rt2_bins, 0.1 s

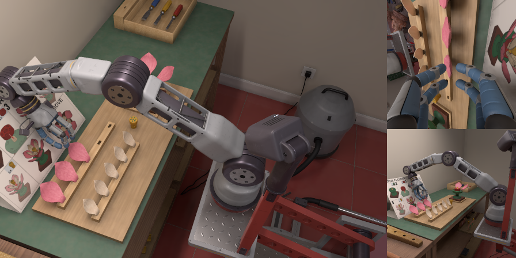R 883 61 115, -57 3 -82, 82 -3 -57, 17, tips 18 -17 146, 18 16 146, -18 16 146, -18 -16 147. Base. Camera 357 687 1147, 11 -62 -78, -96 -28 9

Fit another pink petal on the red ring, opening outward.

0 125 128 123 128 128 128 220 128 128 128 128 128 128 128 128 128 128 128 128 128 128 128
